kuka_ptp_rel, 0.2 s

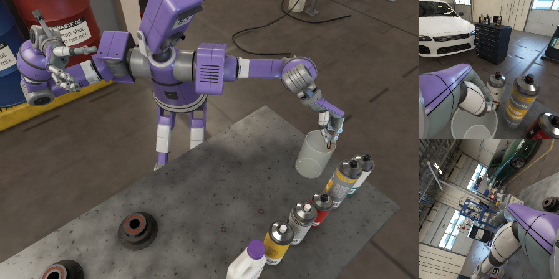R joints 98 57 -10 130 -94 66 -52, 401 -117 1401, 15 99 8, 98 -13 -18, 96, tips 15 -12 123, 21 106 124, 4 106 125, -13 107 122. L joints -40 74 98 118 50 -100 110, 367 594 1155, 57 11 -81, 19 -98 0, 0, tips 15 -41 124, 17 -54 125, 7 -45 63, -10 -43 56. Torso joints 416. Camera 984 292 1843, -64 -8 -77, -12 99 0

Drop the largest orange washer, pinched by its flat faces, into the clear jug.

R: PTP_REL {A1 0.44, A2 -0.06, A3 -0.09, A4 -0.17, A5 0.10, A6 0.16, A7 0.02}
L: PTP_REL {A1 -1.86, A2 -5.17, A3 2.25, A4 4.93, A5 1.47, A6 0.37, A7 0.21}
SET_torso({t1 -1.2})
